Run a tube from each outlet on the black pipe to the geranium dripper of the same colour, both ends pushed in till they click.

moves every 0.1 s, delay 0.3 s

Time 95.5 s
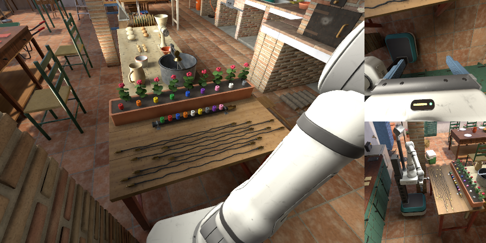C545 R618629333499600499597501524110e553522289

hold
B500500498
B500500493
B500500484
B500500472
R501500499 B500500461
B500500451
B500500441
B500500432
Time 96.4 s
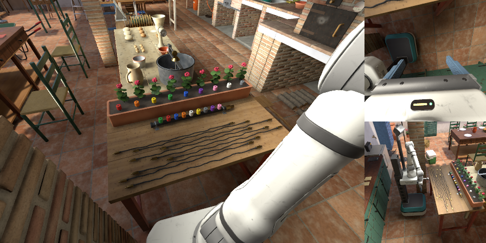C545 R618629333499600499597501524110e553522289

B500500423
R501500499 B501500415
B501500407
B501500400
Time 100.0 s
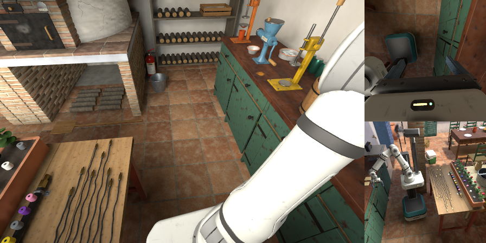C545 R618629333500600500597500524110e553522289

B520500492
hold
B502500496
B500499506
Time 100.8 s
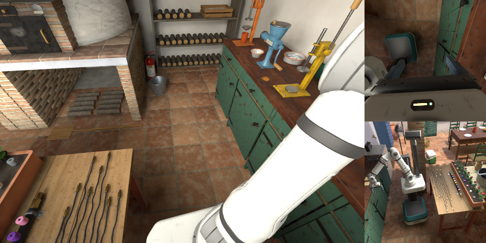C545 R618629333500600500597500524110e553522289

R499500501 B499499570
B500499579
B500499587
R500500500 B499499596
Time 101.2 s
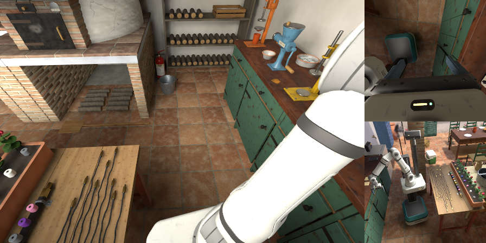C545 R618629333500600500597500524110e553522289

B499499603
R500500500 B499499610
R499500500500499500500 B500500615
B499498617
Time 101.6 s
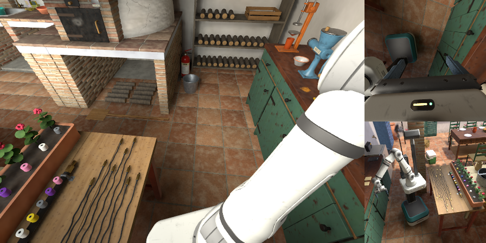C545 R618629333500600500597500524110e553522289

B499497619
B502500618
B501499618
B498495612
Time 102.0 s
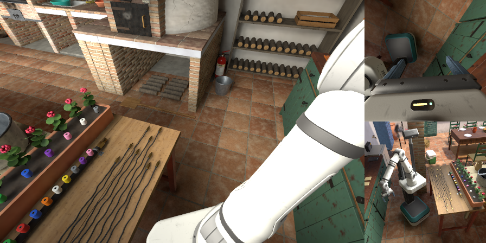C545 R618629333500600500597500525110e554521288

B499499605
B501501599
B498497594
B500499588
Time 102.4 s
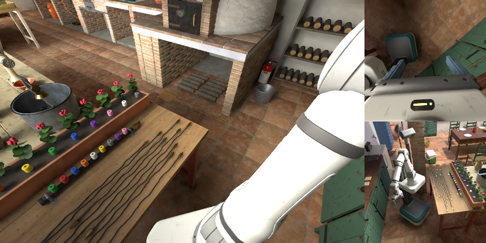C545 R617629334499600500597501525110e552522289

R501500500 B501503580
B500500575
B500500569
B502502559
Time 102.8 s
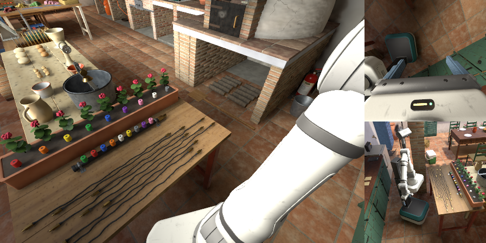C545 R617629334499600500597501525110e551522290

R495499502 B501501552
R501500499500501500500 B500500542
B501501531
B501501521
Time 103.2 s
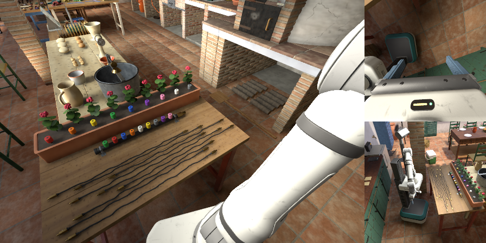C545 R618629333500600500597501525110e553522289

R499500500
R503501498
hold
hold
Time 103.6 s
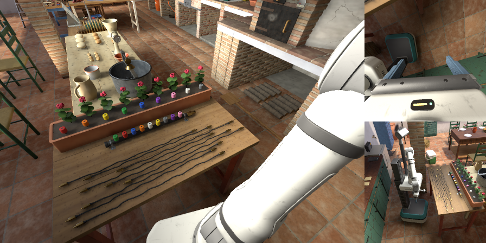C545 R618629333500600500597500524110e554521288

hold
hold
hold
hold
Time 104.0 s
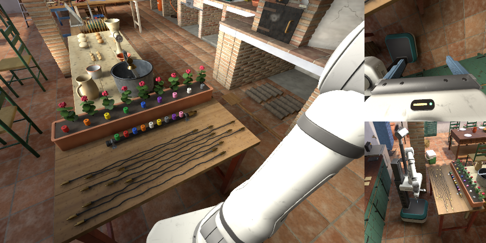C545 R618629333500600500597500524110e554522289

B500500500
R500503500e500503500
R500509500e500510500
R500517500e500517500
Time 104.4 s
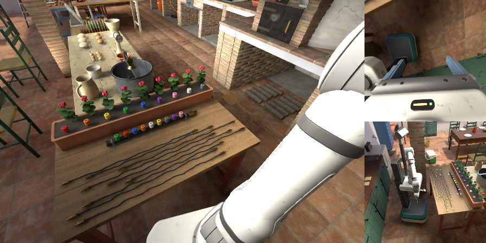C545 R618629333500600500597501524110e553522289

R500523500e501521501
R500527500e502522502
R500524500e501522501
R500522500e500522500
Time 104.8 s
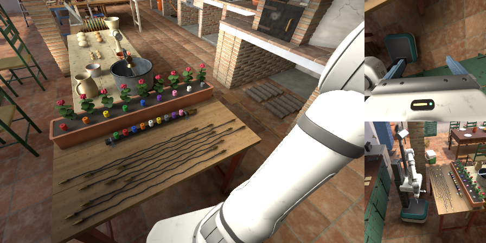C545 R618629333500600500597501524110e554521289

R500521500e499522500
R500522500e500522500
R500521500e500521500
R499520500e499520500
